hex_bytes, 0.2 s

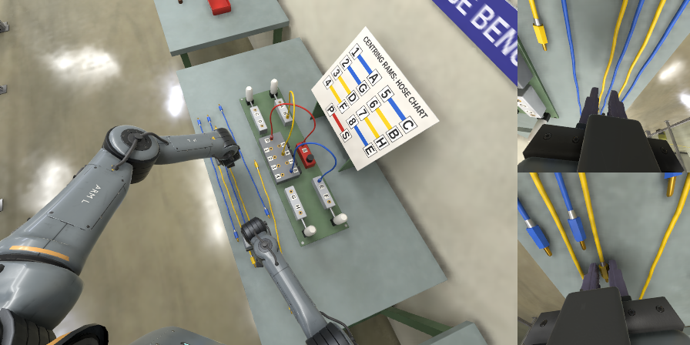R -3 954 58, 6 99 -16, 94 0 35, 20. L -135 892 415, -13 92 36, -94 0 -35, 20. Base. Camera 970, 0 93 36, 100 0 0

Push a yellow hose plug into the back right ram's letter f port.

800800800800800800FFF800800800800800800CAB800800800
